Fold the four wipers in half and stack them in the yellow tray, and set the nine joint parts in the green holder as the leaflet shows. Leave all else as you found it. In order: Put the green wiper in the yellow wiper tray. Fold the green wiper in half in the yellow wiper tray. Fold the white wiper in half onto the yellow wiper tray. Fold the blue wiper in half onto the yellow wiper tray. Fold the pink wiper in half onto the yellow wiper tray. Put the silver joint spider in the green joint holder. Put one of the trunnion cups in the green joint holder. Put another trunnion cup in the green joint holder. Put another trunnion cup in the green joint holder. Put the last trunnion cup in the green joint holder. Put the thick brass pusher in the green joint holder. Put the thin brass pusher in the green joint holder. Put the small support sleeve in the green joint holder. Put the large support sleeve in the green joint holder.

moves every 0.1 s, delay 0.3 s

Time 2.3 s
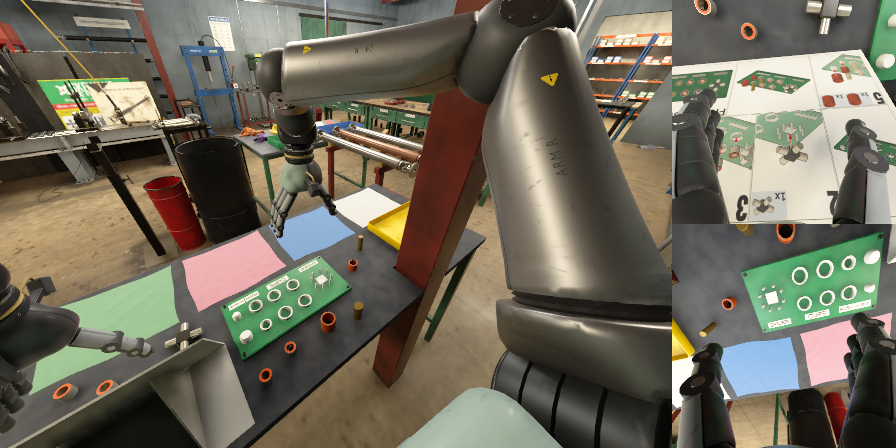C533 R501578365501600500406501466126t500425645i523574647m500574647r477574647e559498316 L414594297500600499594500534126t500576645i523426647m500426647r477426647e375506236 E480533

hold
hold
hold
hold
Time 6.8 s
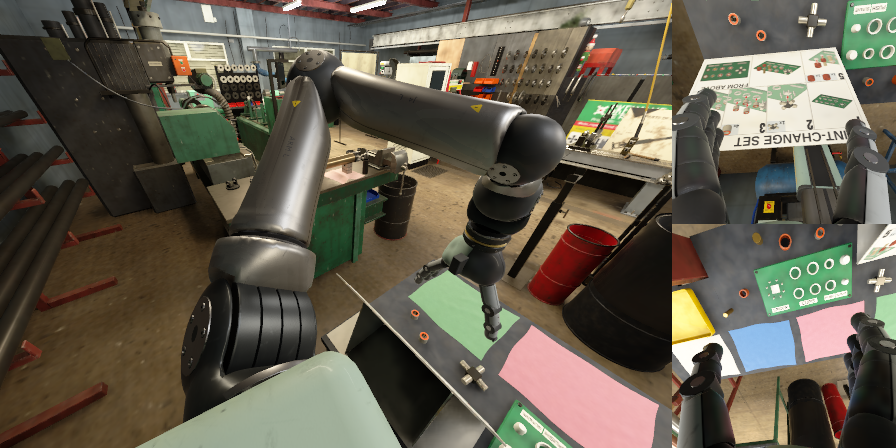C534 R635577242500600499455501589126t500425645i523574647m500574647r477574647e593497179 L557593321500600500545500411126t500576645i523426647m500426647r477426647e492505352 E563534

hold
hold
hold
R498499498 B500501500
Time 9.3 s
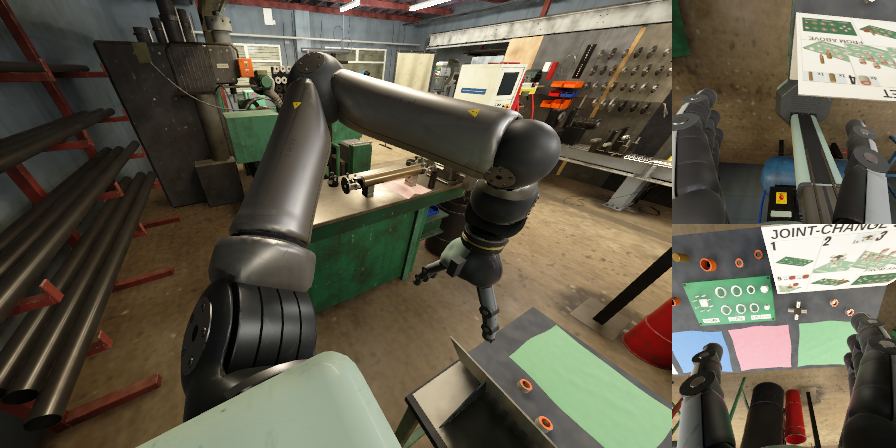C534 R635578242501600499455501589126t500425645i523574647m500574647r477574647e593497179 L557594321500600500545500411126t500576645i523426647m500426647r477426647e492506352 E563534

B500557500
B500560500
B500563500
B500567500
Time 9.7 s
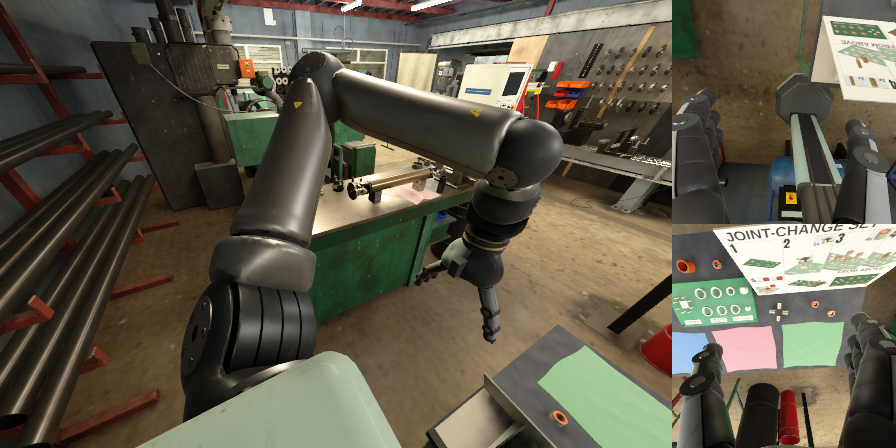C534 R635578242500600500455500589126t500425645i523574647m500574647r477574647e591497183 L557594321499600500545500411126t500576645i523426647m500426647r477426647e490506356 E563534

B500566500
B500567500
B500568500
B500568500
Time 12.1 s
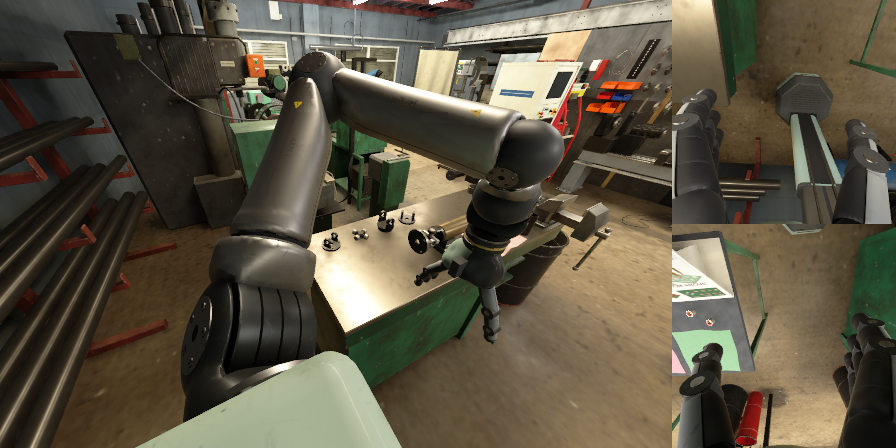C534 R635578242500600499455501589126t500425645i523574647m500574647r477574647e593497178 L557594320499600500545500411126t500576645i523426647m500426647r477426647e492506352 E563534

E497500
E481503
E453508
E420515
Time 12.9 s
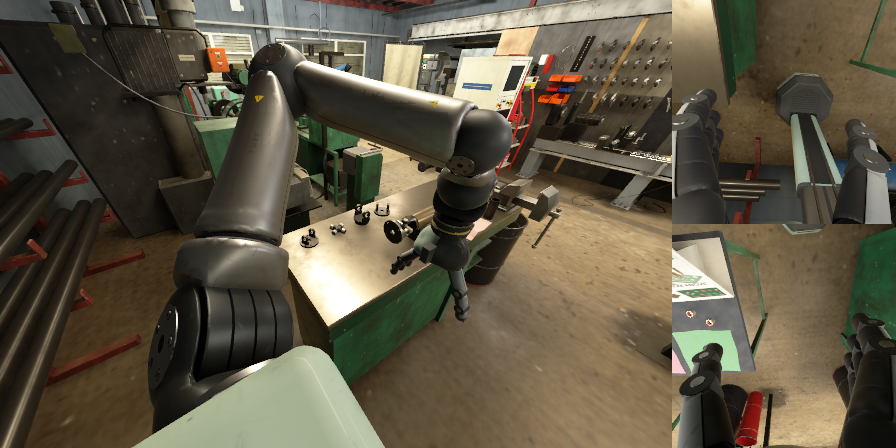C536 R631577264500600499441501581126t500425645i523574647m500574647r477574647e600497195 L541593329499600500559500419126t500576645i523426647m500426647r477426647e472505350 E554536

E377522
E405517
E440511
hold
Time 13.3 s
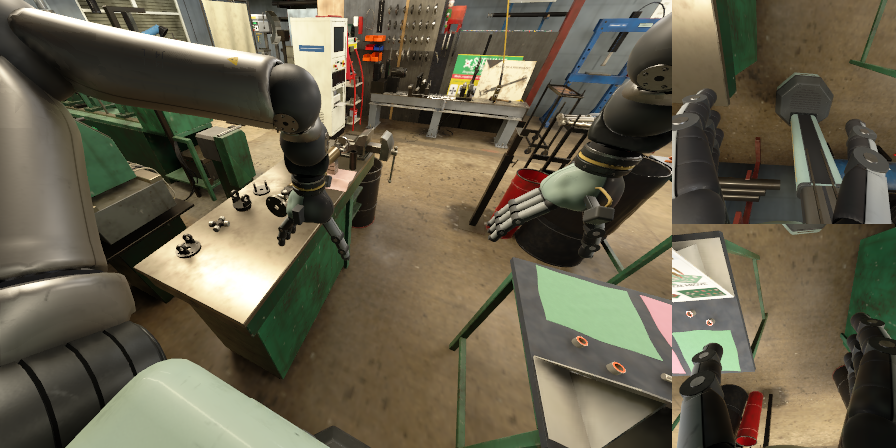C542 R589575333501600500406501534126t500425645i523574647m500574647r477574647e601495258 L478591337500600499594500466126t500576645i523426647m500426647r477426647e409503315 E520542

hold
hold
hold
hold
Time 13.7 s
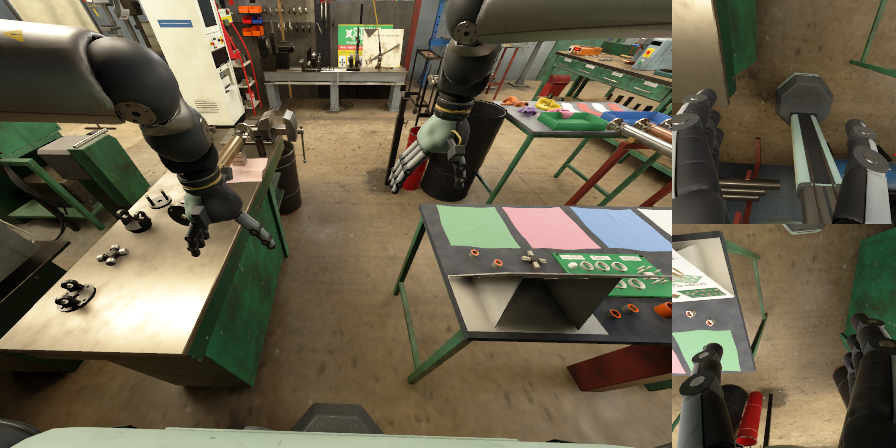C546 R550574358501600500400501501126t500425645i523574647m500574647r477574647e586493291 L444590325500600499600500499126t500576645i523426647m500426647r477426647e386502281 E500546

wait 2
B501500500
B503500500
B505500500
B508500500
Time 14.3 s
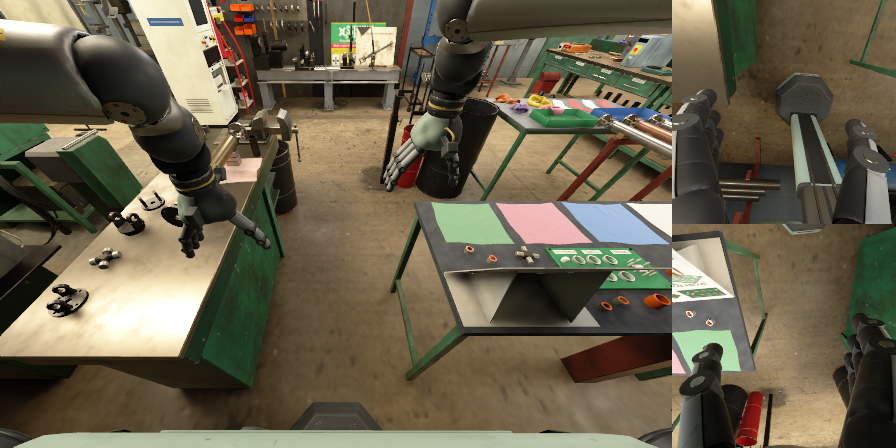C546 R549574358501600500400501501126t500425645i523574647m500574647r477574647e586493292 L443590324500600499600500499126t500576645i523426647m500426647r477426647e386502281 E500546

B510500500
B513500500
B515500500
B518499500
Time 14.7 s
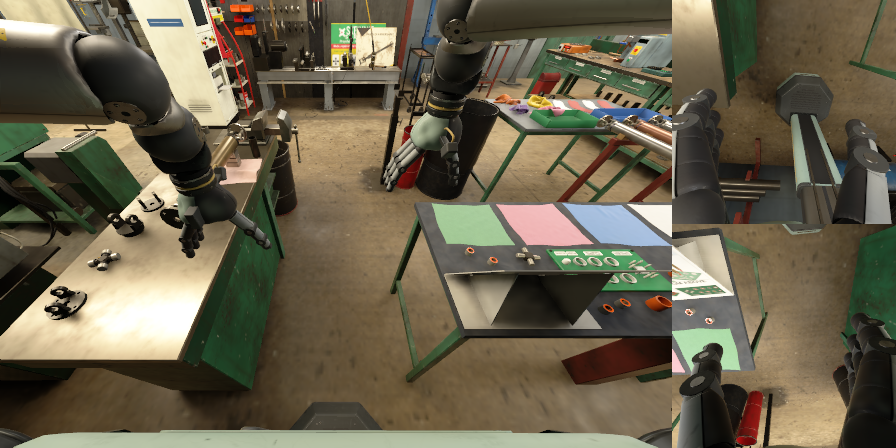C546 R549574358501600500400501501126t500425645i523574647m500574647r477574647e586493293 L443590325500600499600500499126t500576645i523426647m500426647r477426647e386502281 E500546

B519499500
B522500500
B524500500
B527500500
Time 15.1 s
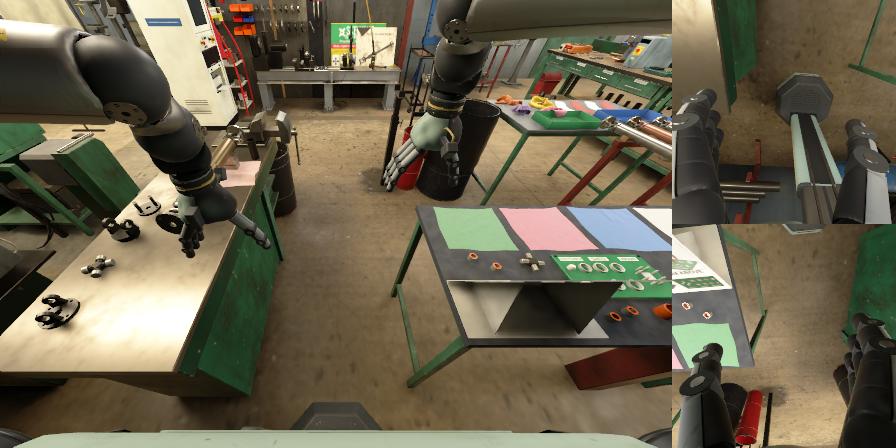C546 R549574358501600500400501501126t500425645i523574647m500574647r477574647e586493291 L443590324500600499600500499126t500576645i523426647m500426647r477426647e386502280 E500546

B529500500
B530500500
B533499500
B535499500
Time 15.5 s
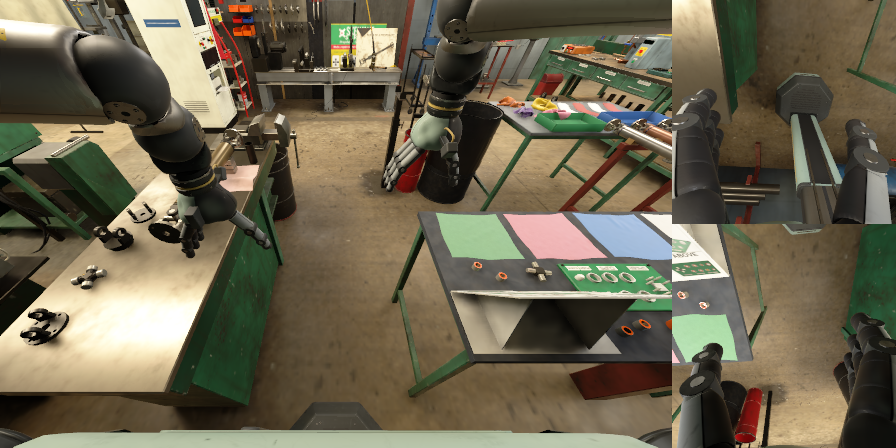C546 R549574358501600500400501501126t500425645i523574647m500574647r477574647e586493291 L443590325500600500600500499126t500576645i523426647m500426647r477426647e386502280 E500546

B537500501
B539500501
B540499500
B542499500
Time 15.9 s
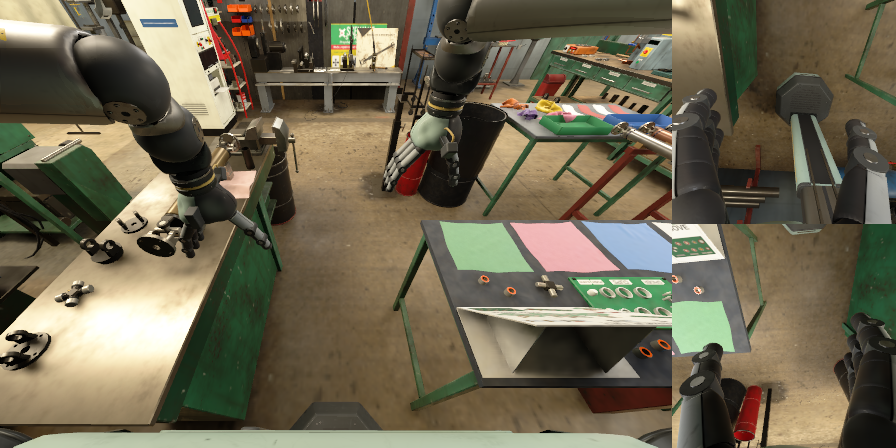C546 R549574358501600500400501501126t500425645i523574647m500574647r477574647e586493290 L443590324500600499600500499126t500576645i523426647m500426647r477426647e386502279 E500546

B544500500
B545500500
B547499500
B548499500
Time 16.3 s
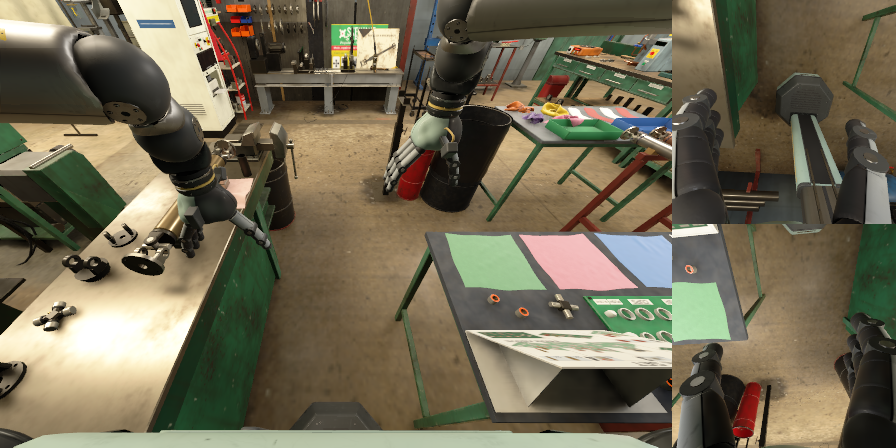C546 R549574358501600500400501501126t500425645i523574647m500574647r477574647e586493290 L443590324500600499600500499126t500576645i523426647m500426647r477426647e386502279 E500546

B549500500
B551500500
B552499501
B553499501
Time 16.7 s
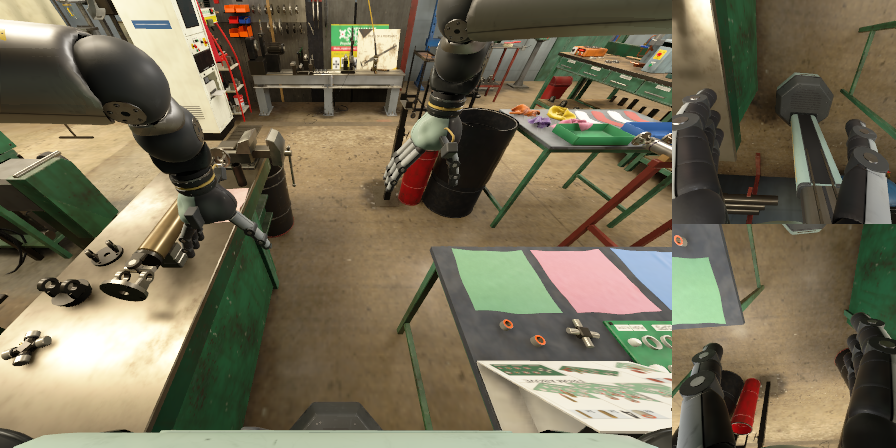C546 R549574358501600500400501501126t500425645i523574647m500574647r477574647e586493292 L443590324500600499600500499126t500576645i523426647m500426647r477426647e386502281 E500546

B555499500
B555500500
B556500500
B557499500
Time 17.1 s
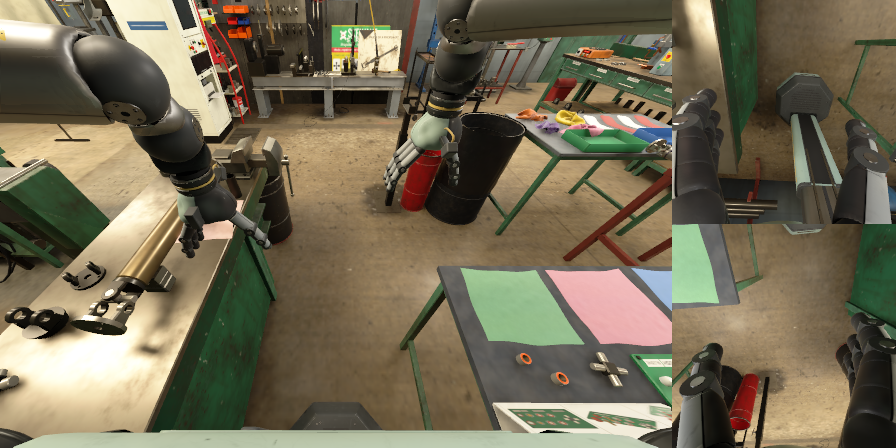C546 R549574358501600500400501501126t500425645i523574647m500574647r477574647e586493290 L443590324500600500600500499126t500576645i523426647m500426647r477426647e386502278 E500546

B558499500
B558499501
B559499500
B560499500
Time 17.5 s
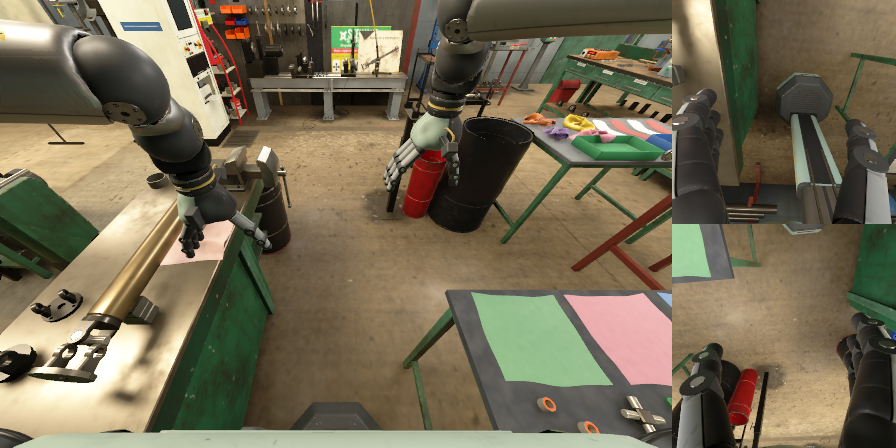C546 R549574358501600500400501501126t500425645i523574647m500574647r477574647e586493289 L443590324500600499600500499126t500576645i523426647m500426647r477426647e386502278 E500546

B559500500
B559500501
B561500500
B559499500
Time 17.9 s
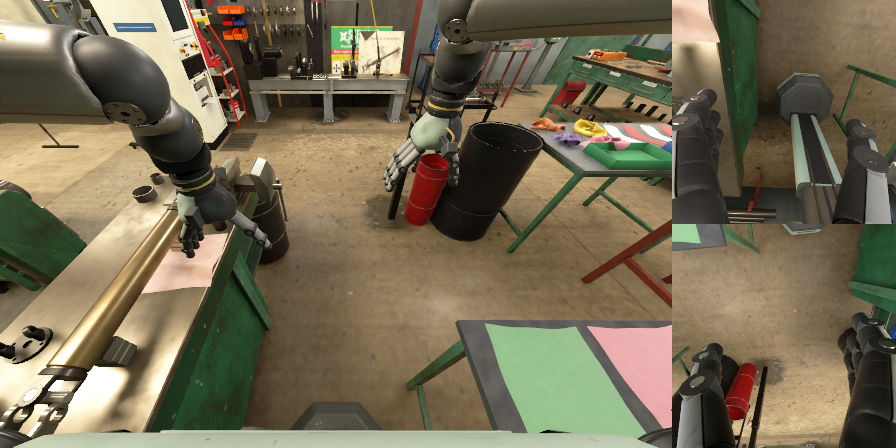C546 R549574358501600500400501501126t500425645i523574647m500574647r477574647e586493289 L443590324500600499600500499126t500576645i523426647m500426647r477426647e386502277 E500546

B560499500
B559499501
B559499500
B559499500
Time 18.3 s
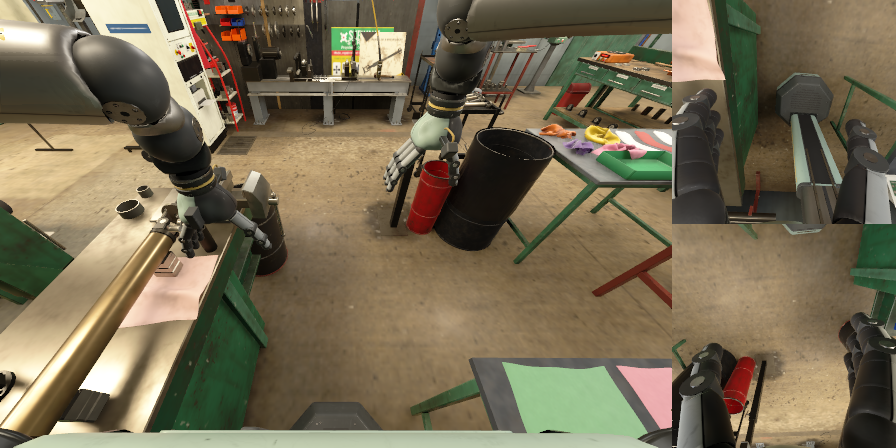C546 R549574358501600500400501501126t500425645i523574647m500574647r477574647e586493292 L443590324500600499600500499126t500576645i523426647m500426647r477426647e386502281 E500546

B559500500
B557500501
B558499500
B556499500
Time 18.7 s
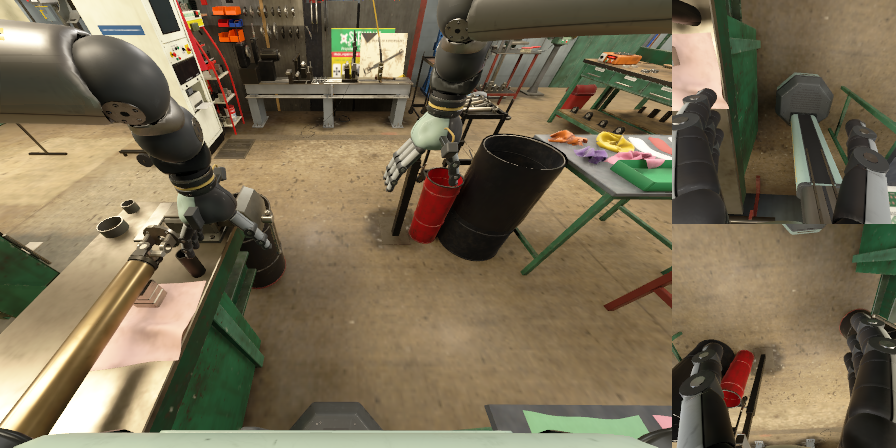C546 R549574358501600500400501501126t500425645i523574647m500574647r477574647e586493292 L443590324500600499600500499126t500576645i523426647m500426647r477426647e386502280 E500546

B557500500
B554500500
B554499500
B552499501
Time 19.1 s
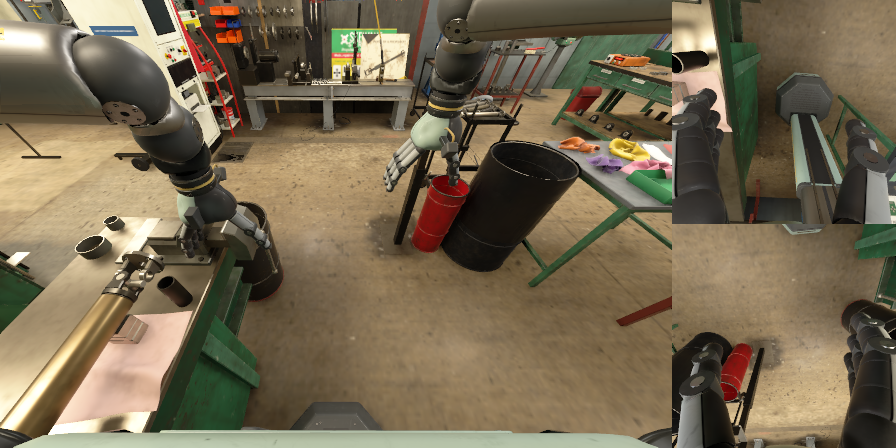C546 R549574358501600500400501501126t500425645i523574647m500574647r477574647e586493289 L443590324500600499600500499126t500576645i523426647m500426647r477426647e386502278 E500546

B551499501
B549500500
B548500500
B546499500
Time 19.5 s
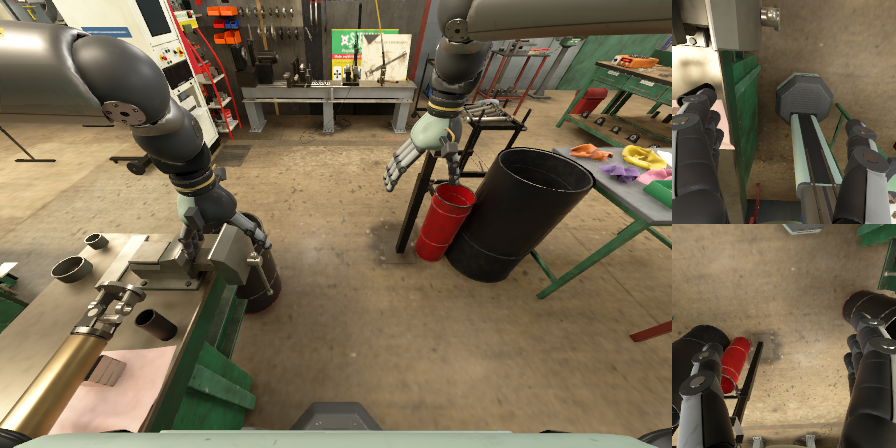C546 R549574358501600500400501501126t500425645i523574647m500574647r477574647e586493289 L443590324500600499600500499126t500576645i523426647m500426647r477426647e386502278 E500546

B546499500
B543500500
B543500500
B541499500
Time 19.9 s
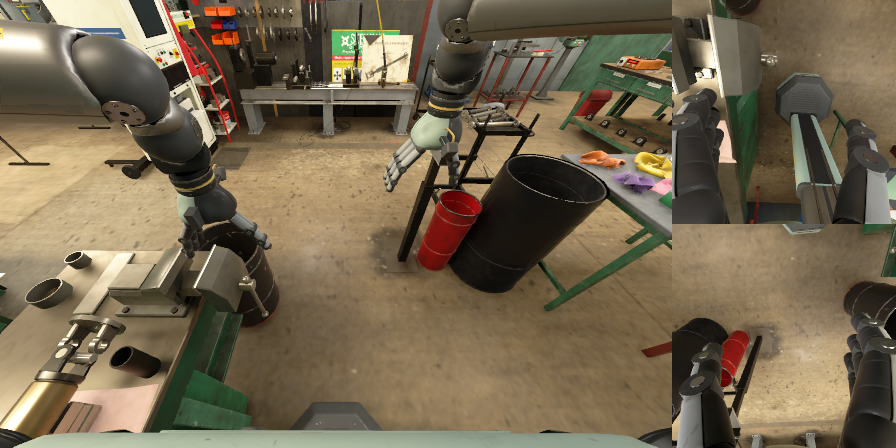C546 R549574358501600500400501501126t500425645i523574647m500574647r477574647e586493289 L443590324500600499600500499126t500576645i523426647m500426647r477426647e386502278 E500546

B539499500
B536500501
B534500500
B533500500
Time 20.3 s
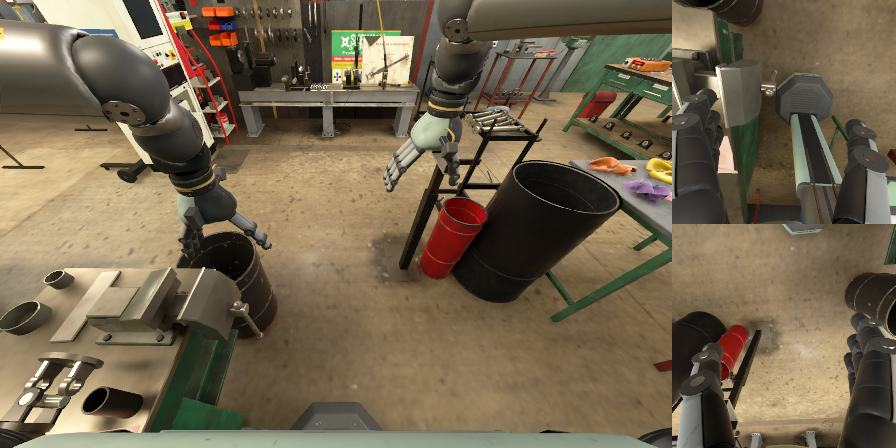C546 R549574358501600500400501501126t500425645i523574647m500574647r477574647e586493290 L443590324500600499600500499126t500576645i523426647m500426647r477426647e386502278 E500546

B530500500
B529499500
B526499500
B524500500
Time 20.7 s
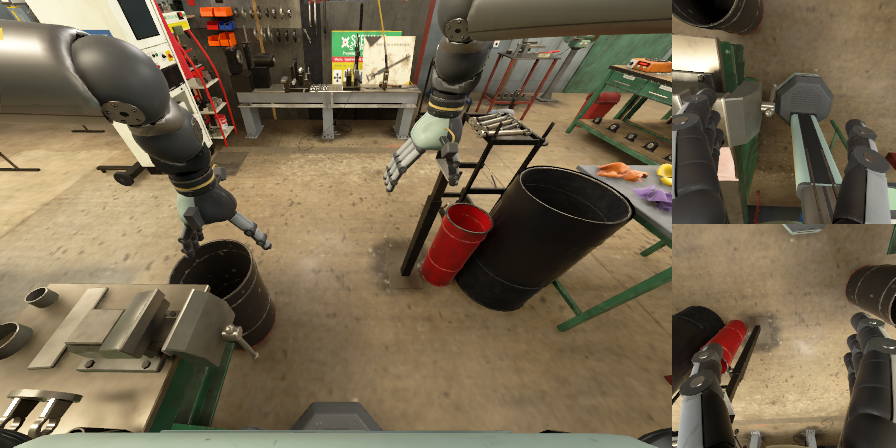C546 R549574358501600500400501501126t500425645i523574647m500574647r477574647e586493292 L443590324500600499600500499126t500576645i523426647m500426647r477426647e386502281 E500546

B521500500
B519500500
B517500501
B515500500
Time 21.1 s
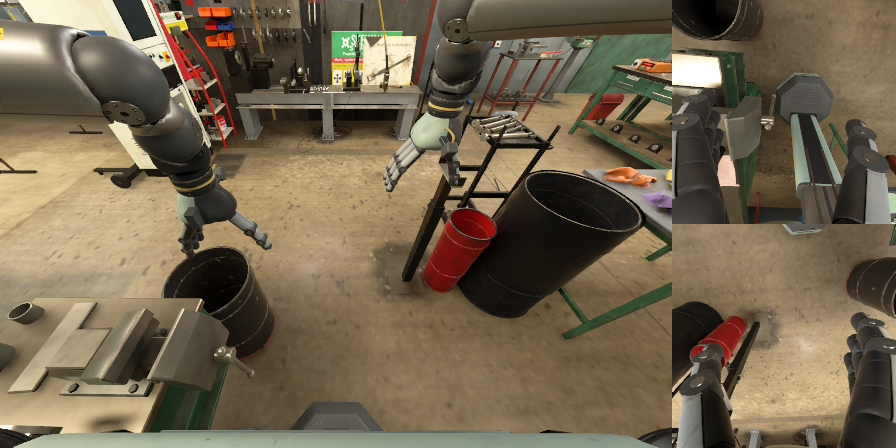C546 R549574358501600500400501501126t500425645i523574647m500574647r477574647e586493291 L443590324500600499600500499126t500576645i523426647m500426647r477426647e386502280 E500546

B512500500
B510500500
B508500500
B505500500
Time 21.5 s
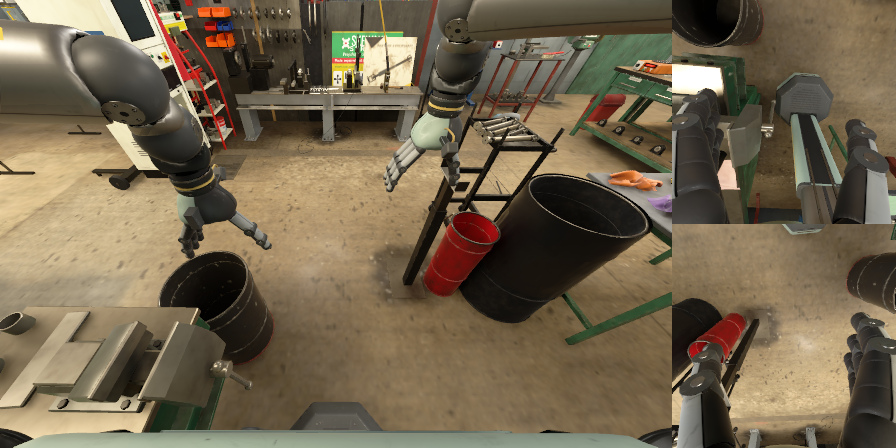C546 R549574358501600500400501501126t500425645i523574647m500574647r477574647e586493291 L443590324500600499600500499126t500576645i523426647m500426647r477426647e386502280 E500546

B502500500
B501500499
B502500494
B503500487
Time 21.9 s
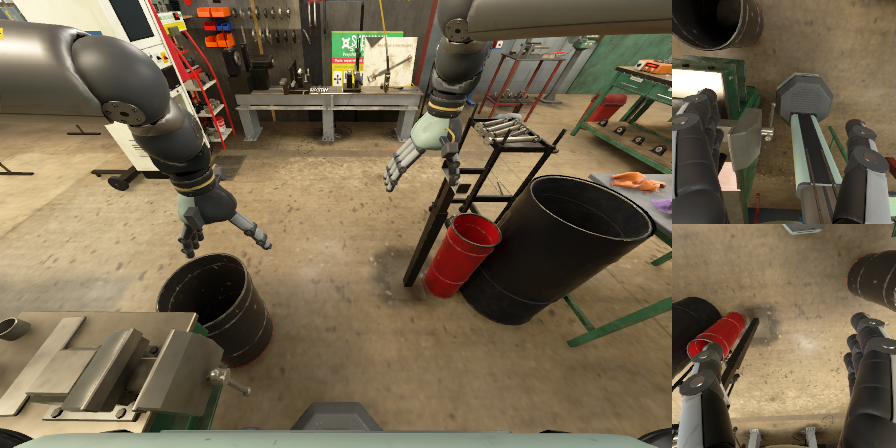C546 R549574358501600500400501501126t500425645i523574647m500574647r477574647e586493291 L443590324500600499600500499126t500576645i523426647m500426647r477426647e386502280 E500546

B504500480
B506499473
B508499467
B509500461
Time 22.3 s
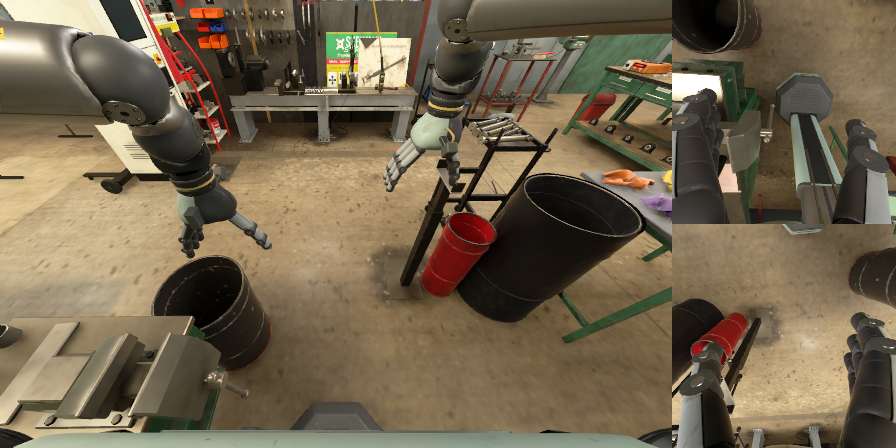C546 R549574358501600500400501501126t500425645i523574647m500574647r477574647e586493292 L444590324500600499600500499126t500576645i523426647m500426647r477426647e386502281 E500546

B511500453
B512500448
B513499443
B514499438
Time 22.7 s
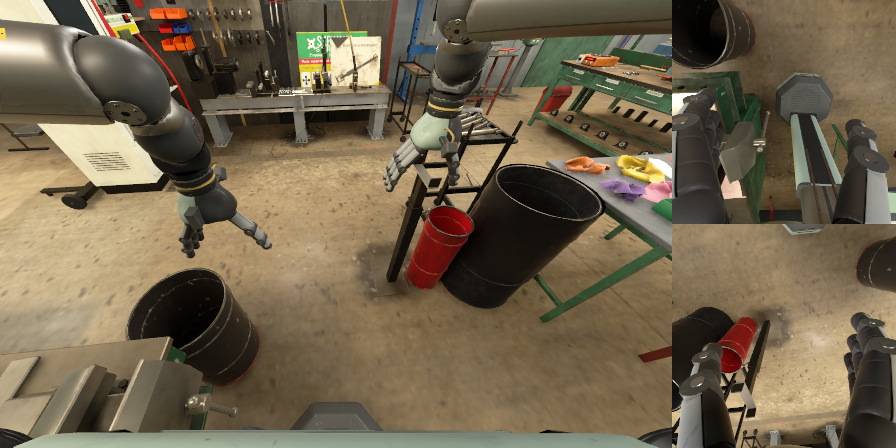C546 R549574358501600500400501501126t500425645i523574647m500574647r477574647e584493293 L443590324500600499600500499126t500576645i523426647m500426647r477426647e385502278 E500546

B516499434
B517499429
B517499427
B518499422
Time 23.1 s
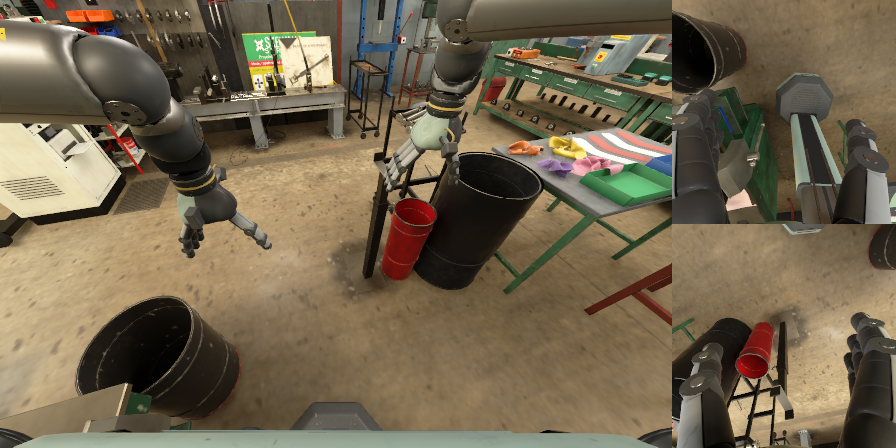C546 R549574358501600500400501501126t500425645i523574647m500574647r477574647e586493292 L443590324500600499600500499126t500576645i523426647m500426647r477426647e386502281 E500546

B518498422
B518498418
B519498415
B519499417
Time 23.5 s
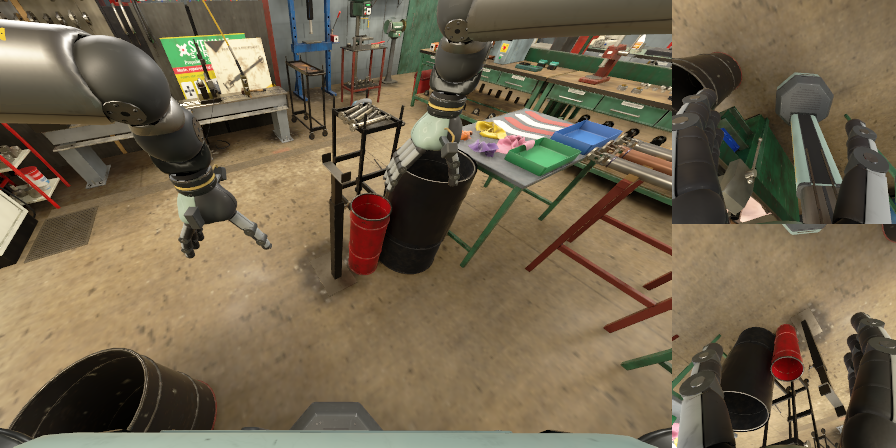C546 R549574358501600500400501501126t500425645i523574647m500574647r477574647e584493293 L443590324500600499600500499126t500576645i523426647m500426647r477426647e384502276 E500546

B520499416
B519499416
B519498416
B519498418
